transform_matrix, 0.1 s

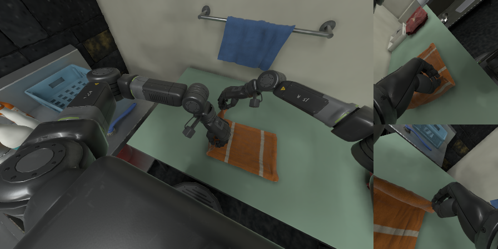R 519 48 110, 1 6 -100, 8 99 6, 0, tips 17 48 120, 21 60 126, 4 55 124, -13 52 122, -27 54 110. L 320 34 110, 0 5 -100, -6 100 5, 0, tips 19 -44 122, 21 -60 126, 4 -57 125, -13 -52 122, -27 -53 109. Base. Head 26 54. Camera 76 32 576, 49 25 -83, 43 -90 -2
right matrix: -0.996 0.084 0.010 0.519 0.084 0.995 0.060 0.048 -0.005 0.061 -0.998 0.110; gripper: 0.000; thumb: 0.017 0.048 0.120; index: 0.021 0.060 0.126; middle: 0.004 0.055 0.124; ring: -0.013 0.052 0.122; little: -0.027 0.054 0.110
left matrix: -0.998 -0.057 -0.002 0.320 -0.057 0.997 0.050 0.034 -0.001 0.050 -0.999 0.110; gripper: 0.000; thumb: 0.019 -0.044 0.122; index: 0.021 -0.060 0.126; middle: 0.004 -0.057 0.125; ring: -0.013 -0.052 0.122; little: -0.027 -0.053 0.109
base: 0.000 0.000 0.000
head: 0.449 0.949

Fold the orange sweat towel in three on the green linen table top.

right matrix: -0.997 0.076 0.006 0.519 0.076 0.993 0.095 0.025 0.001 0.095 -0.995 0.105; thumb: 0.018 0.065 0.111; index: 0.020 0.043 0.119; middle: 0.005 0.049 0.121; ring: -0.013 0.053 0.122; little: -0.027 0.055 0.110
left matrix: -0.998 -0.057 -0.004 0.321 -0.058 0.996 0.073 0.011 0.000 0.073 -0.997 0.105; thumb: 0.018 -0.065 0.111; index: 0.020 -0.041 0.119; middle: 0.005 -0.048 0.121
